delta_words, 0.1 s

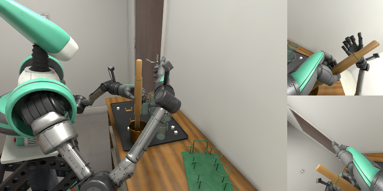R 20 215 670, -68 -3 73, 73 -5 68, 0, tips 64 96 80, 23 80 105, 5 85 111, -13 78 105, -32 68 91. L -17 332 668, 30 0 -96, -96 1 -30, 26, tips 15 -26 124, 21 -66 125, 4 -66 125, -12 -66 121, -28 -63 109. Base. Camera 1387, 1 44 90, 100 -2 0

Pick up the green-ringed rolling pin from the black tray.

R right 0t500500499i500501500m500500500r500500500l500500500 L down 26 close 15t501475492i500514496m500506498r500504499 B500500500
